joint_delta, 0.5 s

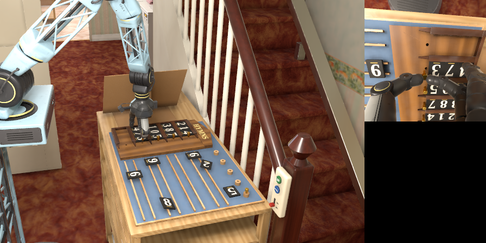R joints 11 40 33 129 -51 23 -32, 531 164 74, 0 5 -100, -11 99 5, 6, tips 0 -17 158, 30 97 176, 0 12 160, -30 98 176. Torso joints 638. Camera 387 -1372 936, 18 87 -46, 98 -19 3

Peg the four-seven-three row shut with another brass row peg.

R473512477497484484522494t500504498i500500500m500494497r500500500
